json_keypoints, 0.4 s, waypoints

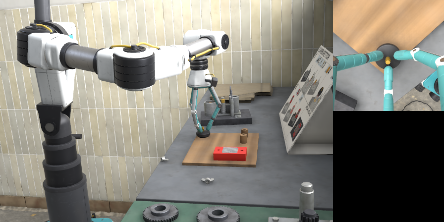R 542 -80 39, 1 0 -100, -100 -7 -1, 21, tips 0 -17 199, 15 9 199, -15 9 200. Base. Camera 555 -1408 468, -10 96 -26, 99 8 -7
{"arm": {"points": [541.3, -80.1, 159.2, 562.5, -78.8, 39.3, 521.6, -81.8, 39.0], "thumb": [0.0, -16.7, 199.4], "index": [14.5, 8.6, 199.2], "middle": [-14.9, 8.6, 199.9]}, "base": [0.0, 0.0, 0.000]}

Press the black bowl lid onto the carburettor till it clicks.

{"arm": {"points": [541.5, -81.5, 158.5, 557.6, -78.5, 38.7, 526.6, -80.8, 38.5], "thumb": [0.0, -11.7, 199.4], "index": [10.5, 6.6, 199.1], "middle": [-9.9, 5.6, 198.9]}, "base": [0.0, 0.2, 0.001]}
